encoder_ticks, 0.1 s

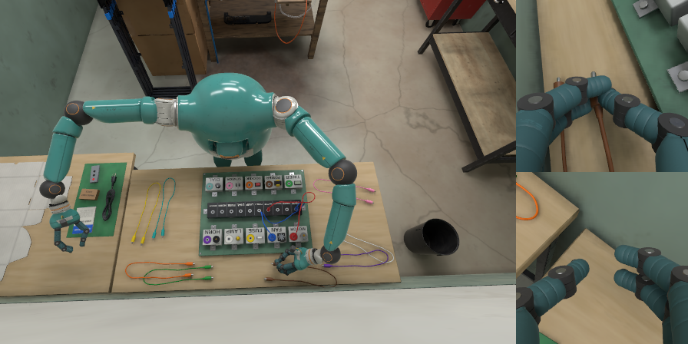R joints -22 97 26 84 136 -28 13, 525 -601 968, 80 15 -58, 47 -77 44, 21, tips 0 -20 146, 12 19 147, -12 18 146. L joints 108 59 -123 64 6 54 127, 610 192 861, 8 -76 -65, -86 28 -43, 0, tips 0 5 142, 12 -1 143, -12 -15 147. Torso joints 433. Base. Camera 644 110 1951, -38 1 -93, 3 100 -1
1792,3152,2349,3009,3597,1729,2194,21,0,-20,146,12,19,147,-12,18,146,3274,2723,651,2777,2115,2667,3492,0,0,5,142,12,-1,143,-12,-15,147,433,0,0,2048

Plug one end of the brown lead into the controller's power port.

1794,3153,2345,3009,3598,1730,2193,21,0,-20,146,12,19,147,-12,18,146,3290,2732,647,2787,2110,2671,3504,0,0,2,141,12,0,143,-12,-5,144,433,0,0,2048
